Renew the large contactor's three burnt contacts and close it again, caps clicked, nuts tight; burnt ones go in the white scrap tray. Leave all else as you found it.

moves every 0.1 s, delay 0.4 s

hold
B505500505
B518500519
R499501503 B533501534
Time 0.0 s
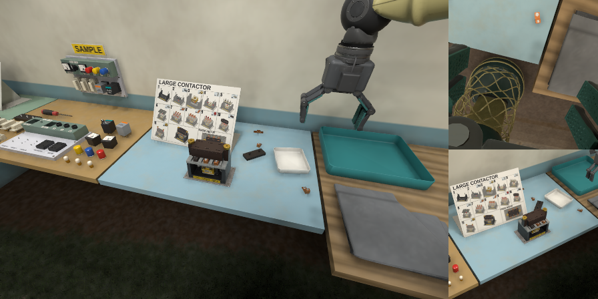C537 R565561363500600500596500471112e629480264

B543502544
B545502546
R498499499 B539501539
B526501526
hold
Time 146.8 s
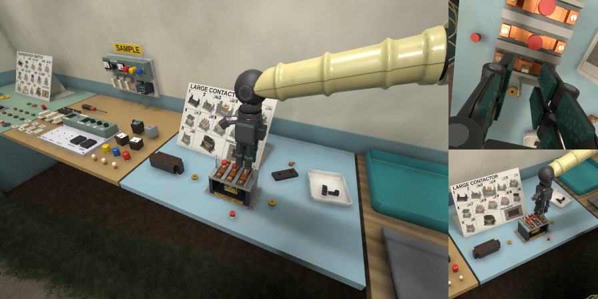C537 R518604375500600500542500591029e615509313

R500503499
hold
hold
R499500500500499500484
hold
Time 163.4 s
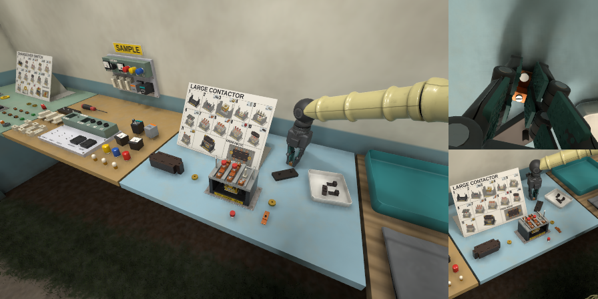C537 R574638418500600500576500435015e624531320

R508490502500459500500e514512496
R510497502499451500500e513516498
R509499503499449500500e511516499
R508500503500450500500e511516499
R509500503500450500500e511515498
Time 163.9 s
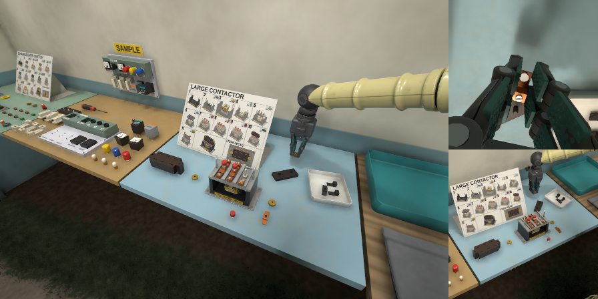C537 R576625419500600501590500456015e627528317

R509500502500450499500e509515499
R509500502500450499500e509514498
R508500502500450500500e508513499
R509499503500451500500e509516499
R509500503500451500500e509518499
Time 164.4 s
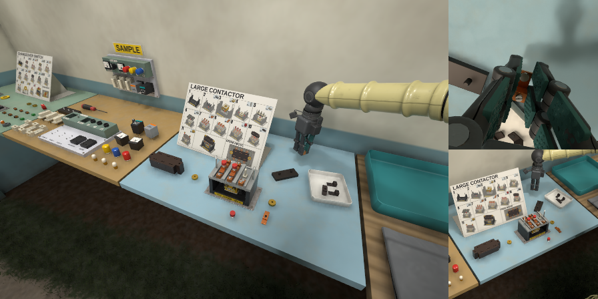C537 R581624420499600500588500548015e633536316

R509501502500453500500e507514499
R508500502500453499500e505512500
R508501502500452499500e505512500
R508504503500452500500e504511500
R508512503500453500500e505514499
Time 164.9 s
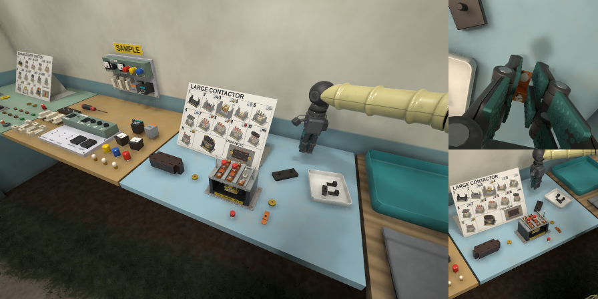C537 R586624422499600500512500599015e638545315

R508521502500456500500e504517501
R506526501500466500500e503517502
R503526501500480500500e502515502
R501520500500491499500e500511503
R500511500
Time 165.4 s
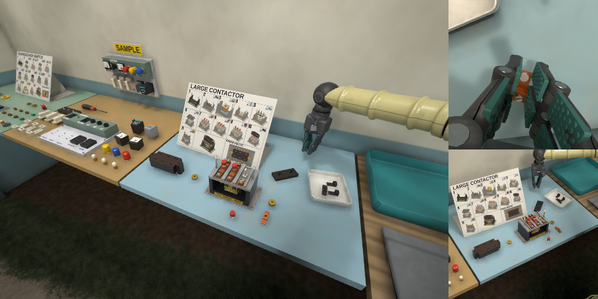C537 R591626423500600500429499571015e641552315

R499504500
R499501500
hold
hold
hold
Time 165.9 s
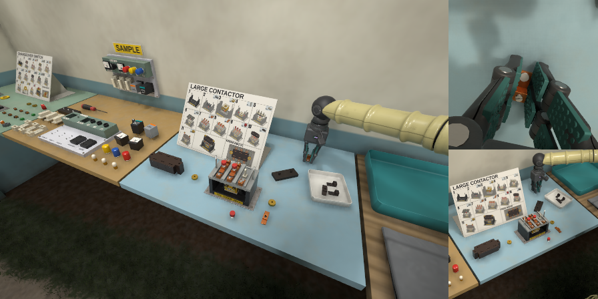C537 R593638423500600500409500541015e642559316

R500500499
R500502500
R499502500500500501500
R500500500500500500500
R500499500
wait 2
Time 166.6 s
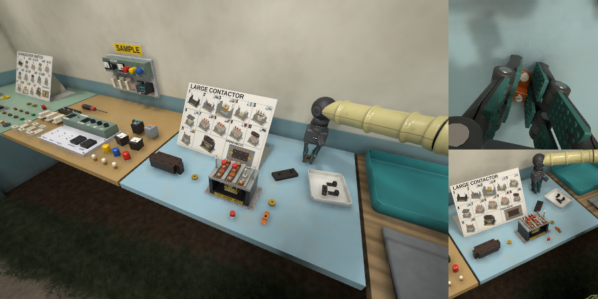C537 R592639424500600500409500542015e642559316

hold
hold
R499500500500500500517
hold
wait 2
R500499500
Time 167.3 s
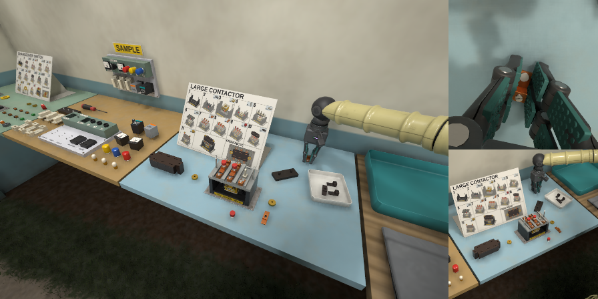C537 R593639424500600500409500542015e642559316

R500496500
R500491500500501500500
R499484500499506501500
R499480501498515502500
R499483502496528503500e495495504
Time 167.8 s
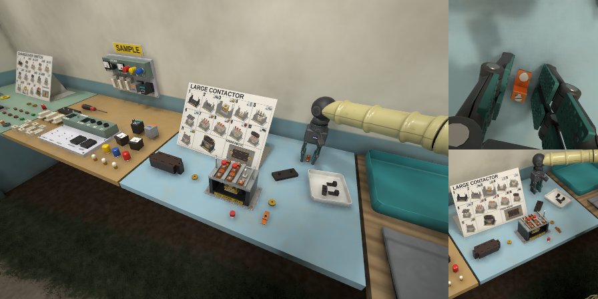C537 R592639424500600500409500542032e641559316

R499491503494539505500e496502504
R500497504494546508500e500504501
R500499505495548509500e504503497
R499499505497549509500e510503491
R499499505499548510500e515503487
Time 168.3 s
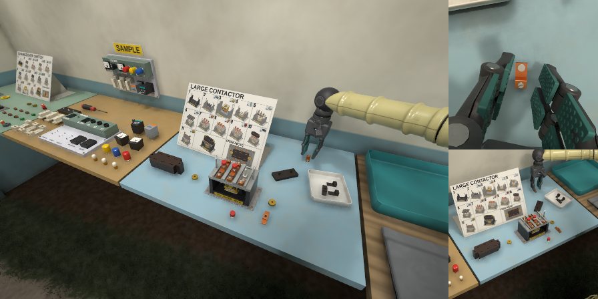C537 R592631424495600496427500568032e641555317

R499499505501544509500e516498484
R500499504502538508500e515497485
R499499502501525505500
R499500501501512503500
R499500501501504501500
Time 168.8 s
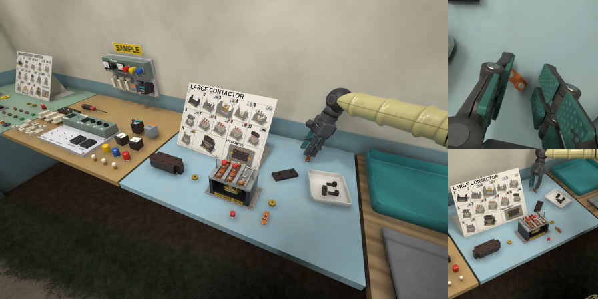C537 R592630427476597503510500599032e644557314

hold
hold
R499499499500500500500
hold
R499500500
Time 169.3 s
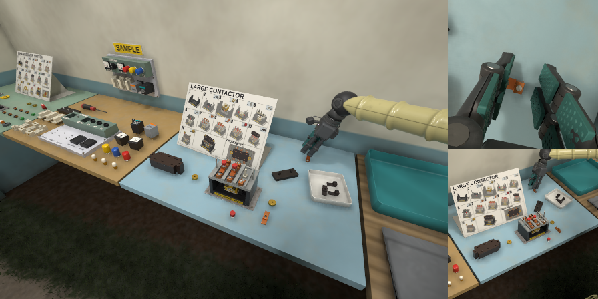C537 R592630428472595513541500591032e648555309

R499501501
R499503501
R499507500
R499511500
R499512500
R499511500
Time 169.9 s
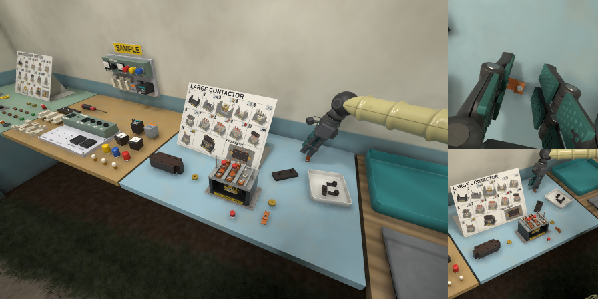C537 R592630428472595513541500591032e648555309

R500507500
R500503500
hold
R499500500
hold
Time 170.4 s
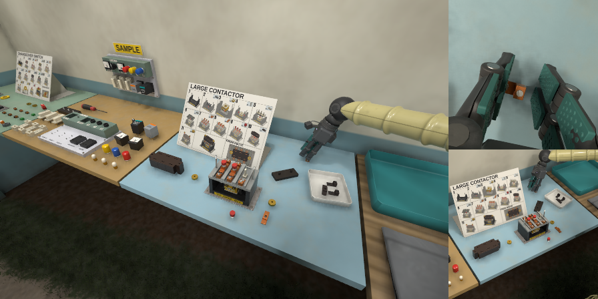C537 R591636428472595513541500591032e648557310

hold
R500500500500501500475
hold
hold
hold
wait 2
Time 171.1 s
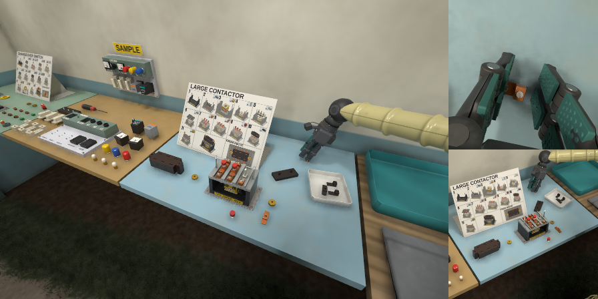C537 R592636428472595513542500591027e648558310

hold
R499498500
R498493499e501499499
R495482497e502495497
R490472494
R478462488
R466456481e499474493
R458454476e498472492
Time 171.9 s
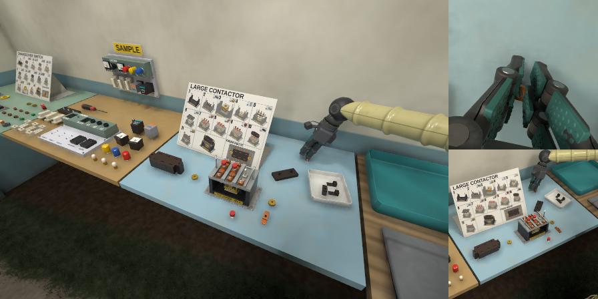C537 R591635428472595513542500591011e648557310

R454456473e496471493
R452463472e494474495
R451473472e492478498
R450485472e491482501
R450493471e490485503
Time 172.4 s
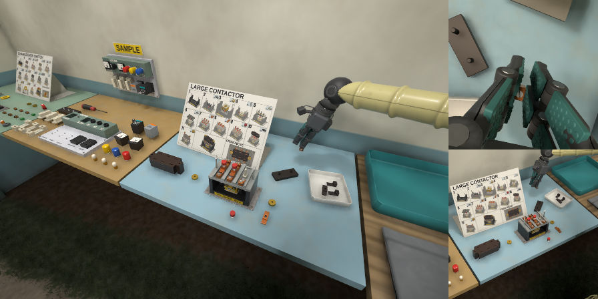C537 R575613419472595514542499591011e648545306

R451498471e489487505
R451499472e487487506
R452500472e485488508
R453500473e483488509
R459500476e484488508
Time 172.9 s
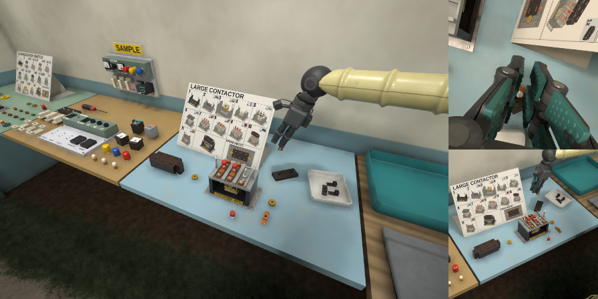C537 R548602402472595513542500591011e644533305

R467501481e487492507
R479507488
R490513495
R497519498
R499521499
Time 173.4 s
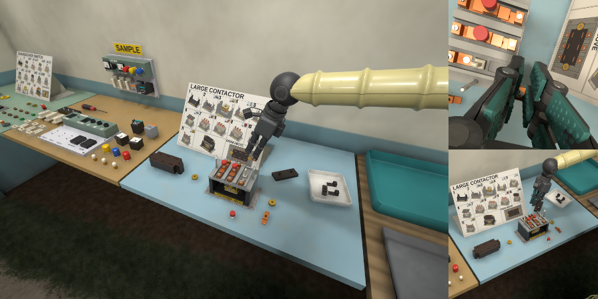C537 R524603388472595513542500591011e635525309

R500515500e501508504
R500508500e501506502
hold
hold
hold
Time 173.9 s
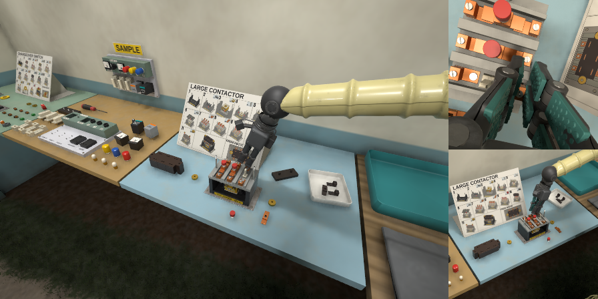C537 R520611386472595513542500591011e632526312

hold
R500500500
R500501500
R501501500
R501502500
R500503499
R500503499
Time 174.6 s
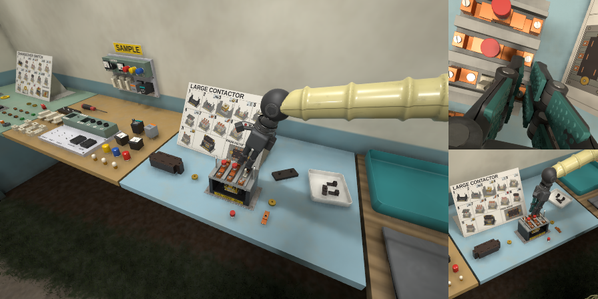C537 R520612386472595513542500591011e632528313

R500503500
R500503500
R499503500
hold
hold
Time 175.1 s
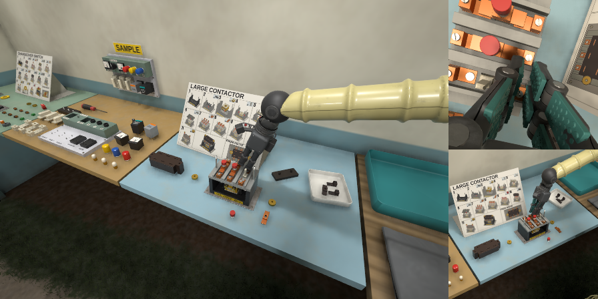C537 R520613385472595513542500591011e632528313

hold
R499503500501500500500
hold
R499504501
hold
R499505501
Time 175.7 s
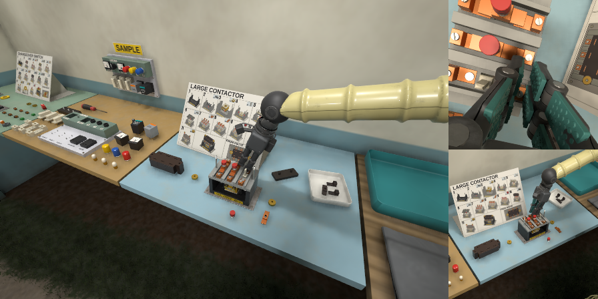C537 R520614386472595513542500591011e632528313

hold
R500505500
R500500500
hold
hold
hold
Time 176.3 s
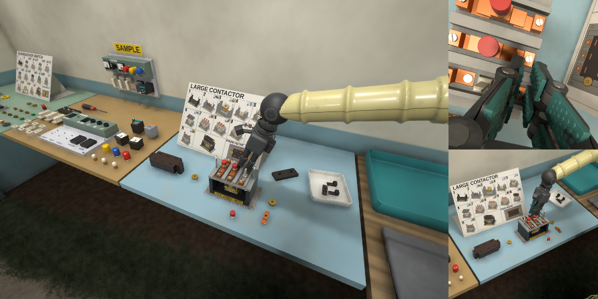C537 R520615386472595513542500591011e632528313

hold
hold
R500500500500500500511
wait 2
R500500500
hold
R500498500
